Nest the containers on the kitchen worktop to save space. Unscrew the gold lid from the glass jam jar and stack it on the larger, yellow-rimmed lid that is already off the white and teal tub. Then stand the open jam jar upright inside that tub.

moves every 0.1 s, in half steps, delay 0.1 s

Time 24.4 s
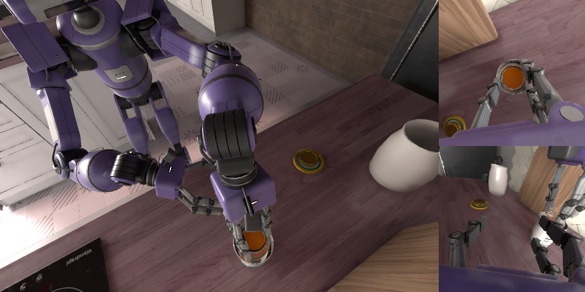C550 R487621321596527488487500401103e357635359 L506613288512595470407500462050e494574388

R425476519 L503438545494500497500
R430480521 L508446569491498497500e562504566
R441484515 L508458583490500496500
R460490509 L508466586489500494500
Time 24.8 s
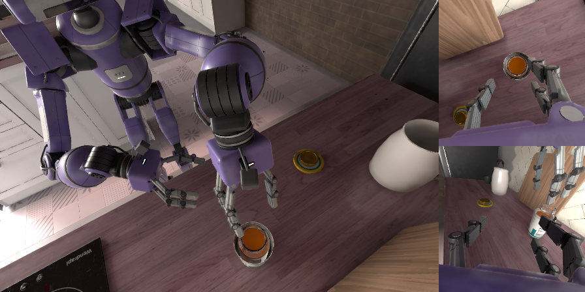C550 R471616325596527488487500401103e343637360 L506601299515592464408500462078e503573397

R476492505 L505468581490500496500
R487496502 L504478559493500499500
R496498501 L503488534497500500500
R501500499500500500500 L502498516
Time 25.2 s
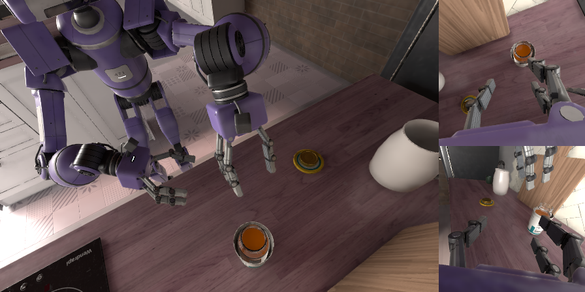C550 R466615326596527488488500401103e338638360 L507594314518589457408500462078e515573415

hold
hold
L499500499500500500500
hold
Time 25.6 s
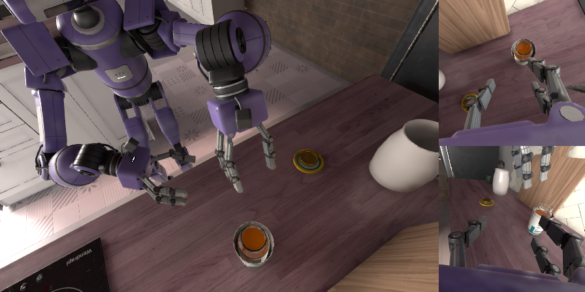C550 R466615325596527488488500401103e338638360 L507594315517589458408500462078e516573417

L500500500
hold
hold
hold
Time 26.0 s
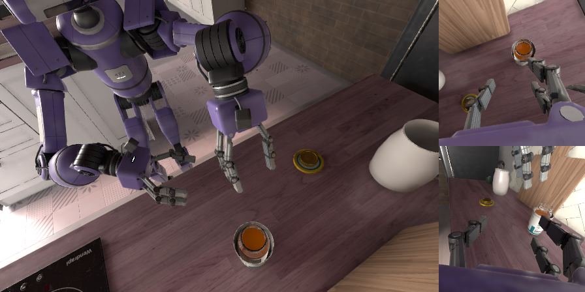C550 R466615325596527488488500401103e338637360 L507594315518589458408500462078e516573417

hold
hold
hold
hold
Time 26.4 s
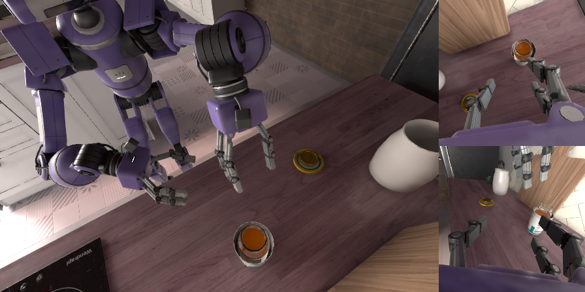C550 R466615325596527488488500401103e338637360 L507594315518589458408500462078e516573417

done
